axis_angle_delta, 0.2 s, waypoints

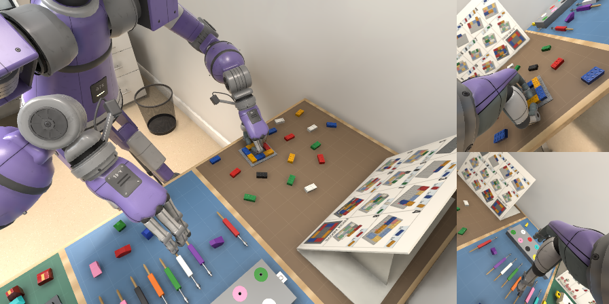R 419 -206 225, 0 0 -100, 100 0 0, 96, tips 15 -12 123, 21 106 124, 4 106 125, -13 107 122. L 394 206 2, 1 2 -100, -88 47 0, 4, tips 18 -32 107, 18 -59 108, 7 -44 63, -10 -43 56. Base. Camera 658 -331 655, -37 55 -75, 85 52 -4

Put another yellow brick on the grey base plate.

right position: 0.0 0.0 0.0
left position: 0.0 0.0 0.3; rotation: -0.66 0.45 -0.59 0.9; gripper: 0.0; thumb: 0.0 -0.6 -0.3; index: 0.1 0.9 -0.4; middle: 0.0 0.0 0.0; ring: 0.0 0.0 0.0
base: 0.0 0.0 0.0
